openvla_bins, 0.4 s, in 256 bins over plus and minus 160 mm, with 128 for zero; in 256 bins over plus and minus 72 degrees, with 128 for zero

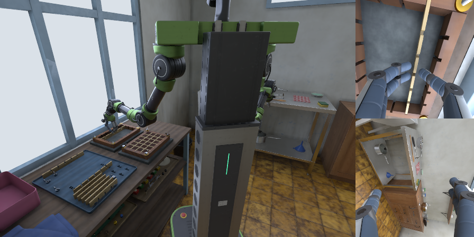R 728 -168 1402, 61 -5 79, 17 -97 -19, 126, tips 0 -75 146, 12 74 147, -12 74 147. L -515 93 1417, 2 92 40, -92 -14 37, 14, tips 0 16 145, 12 -15 147, -12 -15 147. Base. Camera 721, -1 -92 -40

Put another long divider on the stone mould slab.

128 128 128 128 128 128 255 128 128 128 128 128 128 128 128 128 110 138 96 127 58 98 28 128 128 128 128 128 128 128 128 128 128 128 128
